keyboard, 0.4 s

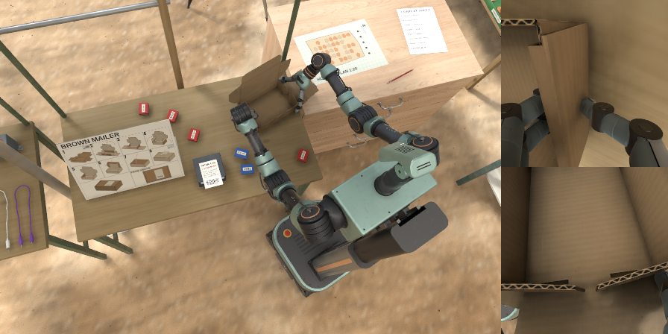R 260 1577 888, -56 75 -35, -50 3 86, 126, tips 0 -89 136, 12 89 137, -12 80 144. L 72 1568 755, 13 94 32, -82 28 -49, 4, tips 0 3 142, 12 -19 144, -12 -18 144. Base. Camera 1601, 6 95 32, 100 -6 0

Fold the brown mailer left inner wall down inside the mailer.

R> f1 thumb 0 -7 -6 index 0 12 -8 middle 0 16 -12 L> x4 thumb 0 4 5 index 0 -2 1 middle 0 -2 2
